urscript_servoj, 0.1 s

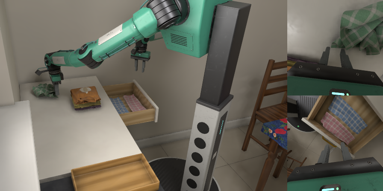R joints 48 32 -83 114 51 -89 -29, 411 -81 938, 0 0 -100, 94 33 0, 33. L joints 50 17 -48 34 46 -72 70, 723 312 821, -1 0 -100, 88 -48 -1, 31. Torso joints 837. Base. Camera -509 1197 1633, 49 -72 -49, -80 -59 7
servoj([0.8302, 0.5565, -1.4544, 1.9977, 0.8820, -1.5611, -0.5008]) # right
rq_move(179) # right
servoj([0.8689, 0.2948, -0.8297, 0.5888, 0.8112, -1.2652, 1.2298]) # left
rq_move(183) # left
set_torso([0.837])
set_base([0.000, 0.000, 0.0000])

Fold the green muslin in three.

servoj([0.8963, 0.2515, -0.8436, 0.4764, 0.8177, -1.2215, 1.0527]) # left
set_base([0.000, 0.000, 0.0001])
